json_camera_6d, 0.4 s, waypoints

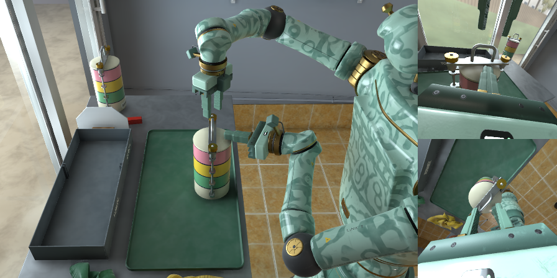R 10 -81 1043, 0 76 64, 61 -51 61, 38. L 56 -11 1084, -91 -15 38, 39 -58 71, 0. Base. Camera 906, 0 -77 -64
{"right": {"position": [0.010, -0.081, 1.043], "rotation": [-0.793, -0.393, 0.465, 0.609, -0.511, 0.607], "gripper": 0.038}, "left": {"position": [0.056, -0.011, 1.084], "rotation": [-0.120, -0.798, -0.591, 0.391, -0.585, 0.710], "gripper": 0.000}, "base": [0.000, 0.000, 0.000]}

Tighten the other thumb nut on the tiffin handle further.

{"right": {"position": [0.008, -0.052, 1.009], "rotation": [-1.000, 0.015, -0.015, -0.021, -0.646, 0.763], "gripper": 0.038}, "left": {"position": [0.054, -0.003, 1.091], "rotation": [-0.151, -0.804, -0.575, 0.392, -0.583, 0.712], "gripper": 0.000}, "base": [0.000, 0.000, 0.000]}
